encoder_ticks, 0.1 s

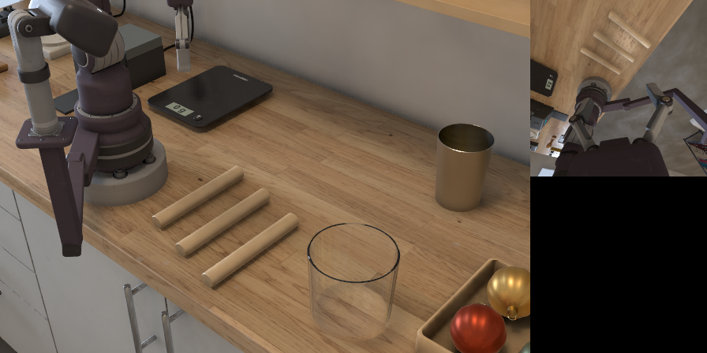R joints 45 2 -1 78 -8 100 -41, 149 -152 306, -2 -1 -100, 5 -100 1, 82. Camera 236 -1083 738, 2 82 -57, 100 -4 -3
2559,2075,2036,2939,1961,3183,1576,82

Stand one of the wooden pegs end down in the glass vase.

2321,2176,1741,2981,1578,3060,1817,50
